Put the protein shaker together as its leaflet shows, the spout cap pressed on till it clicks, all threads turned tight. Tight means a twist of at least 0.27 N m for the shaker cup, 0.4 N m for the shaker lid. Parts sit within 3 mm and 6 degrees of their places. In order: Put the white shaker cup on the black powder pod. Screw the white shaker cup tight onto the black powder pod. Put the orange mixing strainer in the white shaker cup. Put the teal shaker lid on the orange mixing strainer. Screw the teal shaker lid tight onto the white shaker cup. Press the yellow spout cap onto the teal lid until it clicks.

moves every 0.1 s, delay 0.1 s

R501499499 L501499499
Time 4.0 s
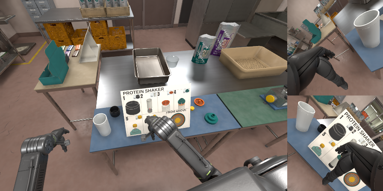C547 R509650328500600500469500595080t513490603i518589604m503590605r489590602l476588586e570628257 L403658317500600500531500405081t513510603i518411604m503410605r489410602l476412586e422626222

Rt500499500i500502500
Rt500493497i500508496m500505498r500502499
R500500499t500486493i500514493m500511494r500508496l500504497
Rt499483489i500518488m500516490r500512493l499510493
Rt500486489i500515489m500516488r500518487l498515486
Ri500510492r500513490l498513488
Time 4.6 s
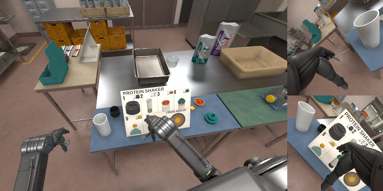C547 R509650328500600500469500595080t512477597i518601599m503600600r489597599l477590584e570628257 L403658317500600500531500405081t513510603i518411604m503410605r489410602l476412586e422626222

Rt500496495i500506494r500509493
Rt500498498i500505495m500502498
Ri500504495l499503496
R500499500500498500500t500503503i500491505m500496503r500496503l501496504 L500499499502499499500
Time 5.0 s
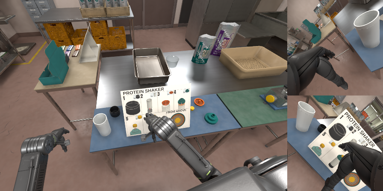C547 R509650328500600500469500595080t512469589i517608593m503610591r489611588l475602574e570628257 L403658317500600500531500405081t513510603i518411604m503410605r489410602l476412586e422626222

R499496501500490500500t500509507i500485508m500491507r500490508l502494506 L502497500507497492500
R496491503500482500500t500511509m500488509r500487509l501495505 L505493502513494485500
R489480507500475500500t501510507m500488508r500488508l500495504e517489535 L514483506519492477500
R482468510500471501500m500495503r500494504l500496503e519481554 L522473512522490472500
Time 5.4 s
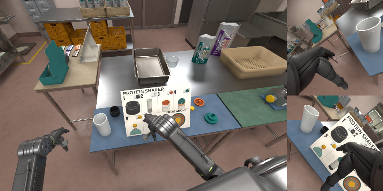C547 R508649329500600500458500591080t512478597i517592603m503601599r489600596l476596579e572627259 L404657318510599509535505406081t513510603i518411604m503410605r489410602l476412586e423626221

R476456512500471501500t500505503m500496503r500497502e518472570 L531464518522490470500
R473448512500474501500t500501500i500501499m500499500e516461580 L536457523521490470500e515504503
R471443510500478500500t500508502i500495501m500494502e512451583 L540454525518491472500e506502504
R472440508500481500500t500499499i501504498m500499501e507443580 L542453525516492472500e500500506
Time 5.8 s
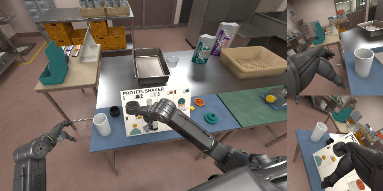C547 R499635333500600501432500573080t513483600i517589604m503595602r489596599l477590584e577619279 L415644325539586534549513413081t513510603i518411604m503410605r489410602l476412586e430629220

R472439504499483500500t500500501i501508496l499503498e501439572 L541456524514493473500e497499508
R473439502499485501500t500498500e494439562 L538462522512493473500e500499510
R474441499499487501500l499503498e489442552 L531476518509493473500e500499507
R475446498499489501500e486448542 L523490513507493475500e500500503
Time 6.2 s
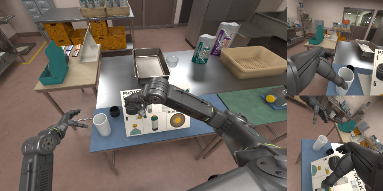C547 R490616335501600501419500558080t513484601i518592603m503595603r489596599l476592583e578601303 L429630334558564550559509420081t513510603i518411604m503410605r489410602l476412586e430628222

R478459496499491501500e487457531 L514498507504495483500e498500500
R482472495499493501500e489468521 L506501503502497491500e498500500
R489485496500495500500e494481512 L502500500e499499501
Le499499501
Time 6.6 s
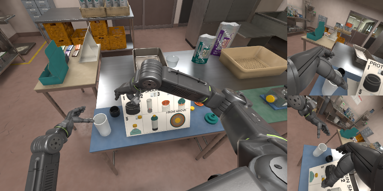C547 R483603334500600500413500550080t513485601i518593603m503595603r489596599l476593582e574586315 L434628337566550556565500424081t513510603i518411604m503410605r489410602l476412586e430628222

hold
hold
R500499499
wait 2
R500498498 L500499498
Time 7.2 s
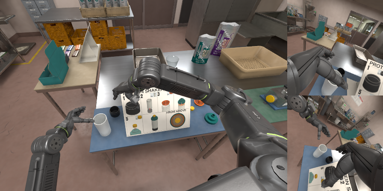C547 R482602334500600500413500548080t513485601i518593603m503595603r489596599l476593582e573584316 L434629337566550556565500424081t513510603i518411604m503410605r489410602l476412586e430628222

hold
hold
R500499498
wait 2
B501500501
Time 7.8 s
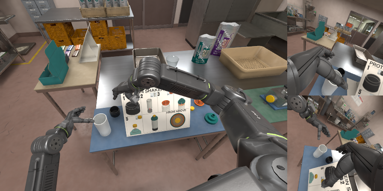C547 R482602333500600500413500548080t513485601i518593603m503595603r489596599l476593582e573584317 L434629337566550556565500424081t513510603i518411604m503410605r489410602l476412586e429628222

B505497510
L500499499 B512493525
B520489542
B527486555
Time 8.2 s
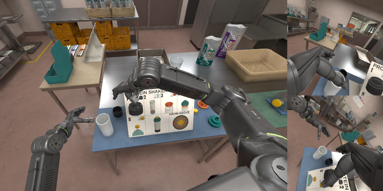C547 R482602334500600501413500548080t513485601i518593603m503595603r489596599l476593582e574584316 L434628337566550556565500424081t513510603i518411604m503410605r489410602l476412586e429628224

B531484564
B534483568
B534483569
B532484565
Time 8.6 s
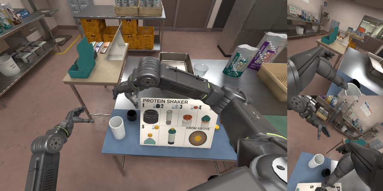C547 R482602334500600500413500548080t513485601i518593603m503595603r489596599l476593582e575584312 L434629337566550556565500424081t513510603i518411604m503410605r489410602l476412586e429628222

B527486556
B521489543
B513493527
B505497511
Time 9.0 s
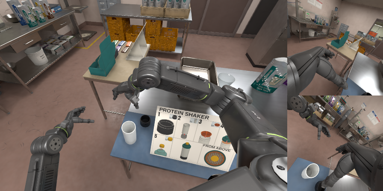C548 R482602333500600500413500548080t513485601i518593603m503595603r489596599l476593582e574583314 L434628336566550556565500424081t513510603i518411604m503410605r489410602l476412586e429628221

hold
hold
hold
hold
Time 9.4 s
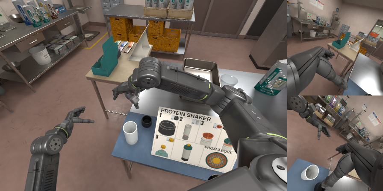C547 R482601333500600500413500548080t513485601i518593603m503595603r489596599l476593582e573584317 L434628337566550556565500424081t513510603i518411604m503410605r489410602l476412586e429628222

hold
hold
hold
hold
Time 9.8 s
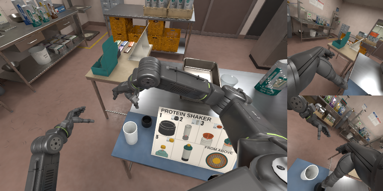C547 R482602333500600500413500548080t513485601i518593603m503595603r489596599l476593582e573584316 L434629336566550556565500424081t513510603i518411604m503410605r489410602l476412586e430628222

hold
hold
hold
R500500499 L500500499
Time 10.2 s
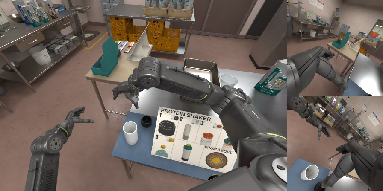C547 R482602333500600500413500548080t513485601i518593603m503595603r489596599l476593582e573584317 L434628337566550556565500424081t513510603i518411604m503410605r489410602l476412586e429628222

R500504499e500505500 L500504499e500504501
R500511498e500512500 L500511498e500512501
R501520498e500521500 L500520499e500520501
R501528499e500527499 L500528499e500525500
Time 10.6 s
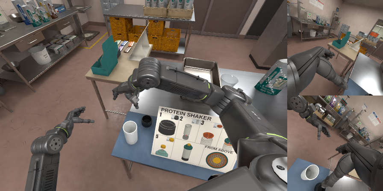C547 R482602333500600500412500548080t513485601i518593603m503595603r489596599l476593582e573583317 L434629337566550556565500424081t513510603i518411604m503410605r489410602l476412586e429627222

R500531499e501529499 L501531499e500527500
R500531499e500529499 L501531499e500527500
R500529499e500528500 L501529499e500527501
R500526499e500527500 L500526499e500527501
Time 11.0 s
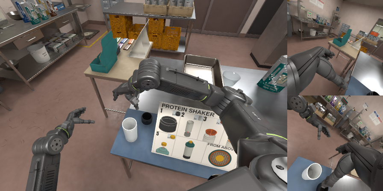C547 R482603333500600500412500548080t513485601i518593603m503595603r489596599l476593582e573583316 L434630337566550556565500424081t513510603i518411604m503410605r489410602l476412586e430627222

R500526499e499527500 L500526499e500527501
R500526499e499527500 L500526499e500527501
R501526499e500527500 L500526499e500527501
R501524499e499526501 L500524499e499527501
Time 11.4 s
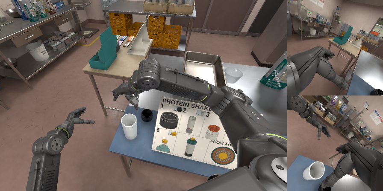C547 R482604333500600500413500548080t513485601i518593603m503595603r489596599l476593582e573583316 L434630337566550556565500424081t513510603i518411604m503410605r489410602l476412586e430627222

R501519499e498523502 L500519499e499526503
hold
hold
hold
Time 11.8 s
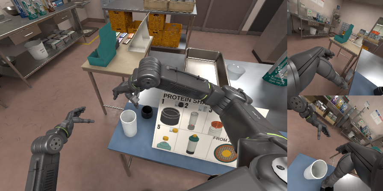C547 R483602334500600500413500548080t513485601i518593603m503595603r489596599l476593582e573583316 L434629337566550556565500424081t513510603i518411604m503410605r489410602l476412586e429628222

R500500498
hold
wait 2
R500512499e505497500
R500524499e510495499
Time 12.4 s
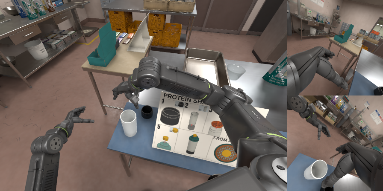C547 R482602333500600500412500548080t513485601i518593603m503595603r489596599l476593582e573584317 L434629337566550556565500424081t513510603i518411604m503410605r489410602l476412586e429628222

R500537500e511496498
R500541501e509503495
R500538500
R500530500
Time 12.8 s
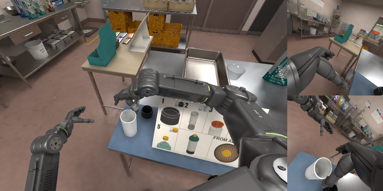C547 R482613334500600500413500548080t513485601i518593603m503595603r489596599l476593582e576583316 L434628337566550556565500424081t513510603i518411604m503410605r489410602l476412586e429628222

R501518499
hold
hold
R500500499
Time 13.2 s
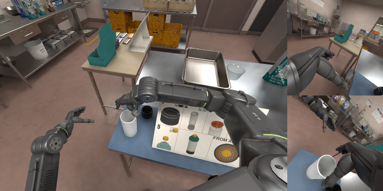C547 R482620334500600500412500548080t513485601i518593603m503595603r489596599l476593582e577585314 L434629337566550556565500424081t513510603i518411604m503410605r489410602l476412586e429628222

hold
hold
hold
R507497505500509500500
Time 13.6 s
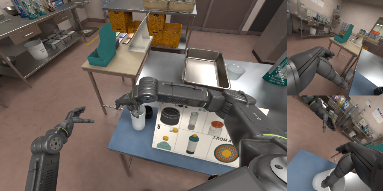C547 R482620334500600500413500548080t513485601i518593603m503595603r489596599l476593582e577586314 L434629337566550556565500424081t513510603i518411604m503410605r489410602l476412586e429628222

R515494511500519500500
R525493520500529500500e512494498
R529494524500535500500e513483502
R526499522500536500500e509480505
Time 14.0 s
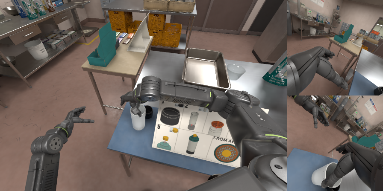C547 R487618338500600500425500566080t513485601i518593603m503595603r489596599l476593582e579585314 L434629337566550556565500424081t513510603i518411604m503410605r489410602l476412586e429628222

R518505516501533500500e502482507
R509506509501522500500e498488506
R503503504501512500500
hold
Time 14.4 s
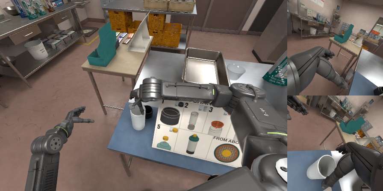C547 R493620344500600500451500587080t513485601i518593603m503595603r489596599l476593582e581579315 L434628337566550556565500424081t513510603i518411604m503410605r489410602l476412586e429628222

hold
R501500498
hold
hold
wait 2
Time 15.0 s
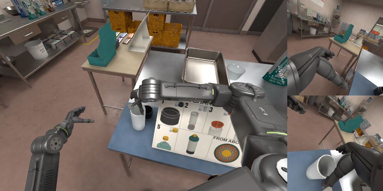C547 R493620344500600500453500588080t513485601i518593603m503595603r489596599l476593582e580579316 L434628337566550556565500424081t513510603i518411604m503410605r489410602l476412586e429628222

hold
R500509499t500503501i500497501m500499500r500496502l500496503e499499501
R500518499t500507502i500495502m500497500e499498501
R500525500t500502501i500499500m500497501r500498501e499501500
R500525500t500502501i500499501m500499501r500495501l501496503
R500522499t500507502i500496501m500498501r500494501l501495503
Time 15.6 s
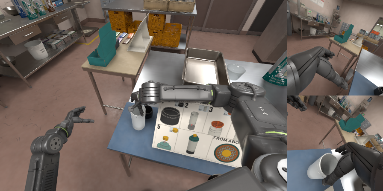C547 R493624344500600500453500588080t513489602i518587605m503592603r489592601l476590585e580578316 L434628337566550556565500424081t513510603i518411604m503410605r489410602l476412586e429628222

R500517499t500502501m500497501r500496501
R500511499t500501501i500495500m500496501r500495501l500498501
R500506499t500500501i500496499m500497501r500494500l500497502
Ri500502500m500497501l500496502
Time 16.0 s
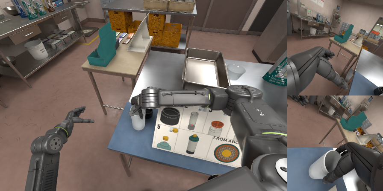C547 R493631344500600500453500588080t513491603i518583606m503590604r489587602l477585587e580581315 L434629337566550556565500424081t513510603i518411604m503410605r489410602l476412586e429628222

R500502498t500502501m500494501r500495500l500496502
R500502499t500507500r500495500
R500502499t500502500m500495500r500494500l500496502
Rt500499500i500501500m500496500r500495500l500496502
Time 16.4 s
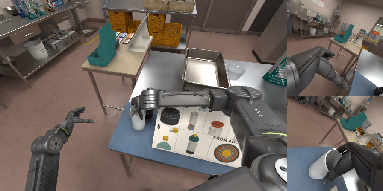C547 R493632344500600500453500588080t513493604i518587605m503584606r490579602l477580590e580581315 L434629337566550556565500424081t513510603i518411604m503410605r489410602l476412586e429628222

R501500499m500496500r500499500l500496502
R501496499m500495500r500501500l500495501
R501492499t500510502i500498501m500500499r500503500l500504498
R500483499t500519503i500494502m500498500
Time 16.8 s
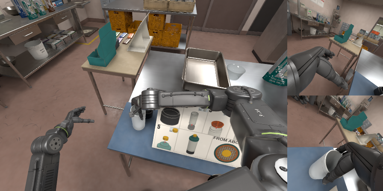C547 R493632344500600500453500588080t513490603i518587605m503581605r489577602l477574592e580581315 L434629337566550556565500424081t513510603i518411604m503410605r489410602l476412586e429628222

R500477499t500525502i500490502m500496500
R500480499i499489502m500492500r500499500
R500488498t500518501m500490500r500497500
Rr500496501
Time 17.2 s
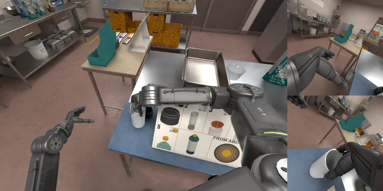C547 R493626344500600500453500588072t513499605i518584606m503583605r489580602l477580589e580579315 L434628337566550556565500424081t513510603i518411604m503410605r489410602l476412586e429628222

R500497499r500498501
Rt500518501i500492502
hold
R500495498500495500500
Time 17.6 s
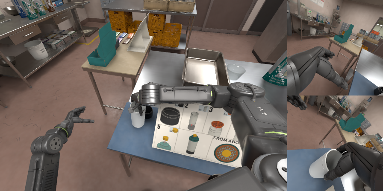C547 R493625344500600500453500588072t513498605i517584606m503582605r489579603l477580589e580579316 L434629337566550556565500424081t513510603i518411604m503410605r489410602l476412586e429628222

R499489497500486500500
R498481492500475500500
R497474486500466500500
R497471479500461500500e516476499
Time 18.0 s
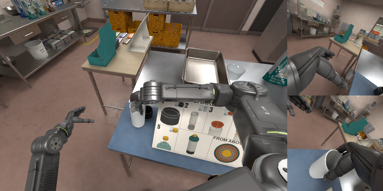C547 R493622343500600500442500582073t513498605i518584606m503582605r489578603l477580589e582576315 L434629337566550556565500424081t513510603i518411604m503410605r489410602l476412586e429628222

R497470472500457500500
R498471466500456501500 L502500499
R500474462500455501500 L506501501500501500500
R503477459499455501500 L513502503500502500500
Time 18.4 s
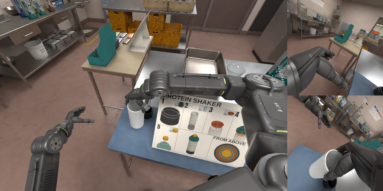C547 R492613335501600501412500547073t513498605i518584606m503582605r489578603l477580589e587569315 L434628337566550556565500424081t513510603i518411604m503410605r489410602l476412586e429628222

R508481458499455500500 L519503506500503500500e503500507
R515485457499455500500 L530506509500504500500e499499509
R523490458499455500500t499518501m501491500 L544509514500504500500e499499513
R531494460499456500500 L556512517500505500500e503499518
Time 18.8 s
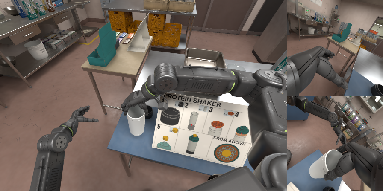C547 R494607322500600501400500498073t513498605i518584606m503582605r489578603l477580589e590565314 L440630339568550554562500422081t513510603i518411604m503410605r489410602l476412586e430628224

R538497462499457500500 L564513520500505500500e506499523
R539499466499462500500 L567514521500505500500e507497527
R535500471499469500500 L568515521500505500500e507496530
R526500478499478499500 L567516520500505500500e514495531
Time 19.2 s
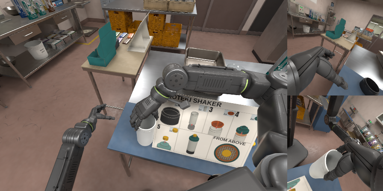C547 R505605310500600501412500452073t513498605i518584606m503582605r489578603l477580589e597564309 L459634345570550550558500419081t513510603i518411604m503410605r489410602l476412586e432628230

R515500487499487499500 L566517520500506500500
L564519520500506500500
R501500497 L561521520500506500500
L553522518500506500500e526492529
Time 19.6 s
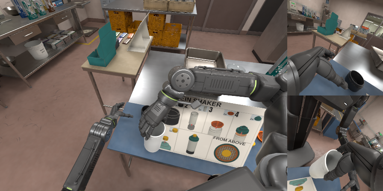C547 R511606305500600501423500436073t513498605i518584606m503582605r489578603l477580589e600564307 L481640352574550546553500415081t513510603i518411604m503410605r489410602l476412586e439627240

L541522515500505500500e514490528
L526518510e505491522
L513511505500502500500e502494513
Le500497507
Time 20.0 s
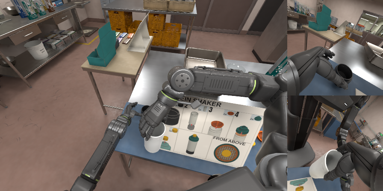C547 R511606304500600500424500435073t513498605i518584606m503582605r489578603l477580589e599564307 L496647357576550541548500412081t513510603i518411604m503410605r489410602l476412586e445624249

hold
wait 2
L499499499
hold
hold
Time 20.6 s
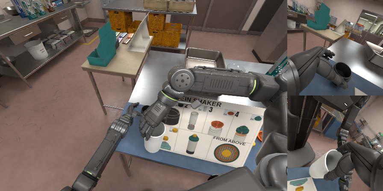C547 R511606304500600500424500435073t513498605i518584606m503582605r489578603l477580589e599564307 L498649358576550541547500412081t513510603i518411604m503410605r489410602l476412586e446623250

hold
L504505501
L509512504e506495510
L514518507e510492515
L515521509t500498501i500502501m500503500r500503500l500502501e512490518
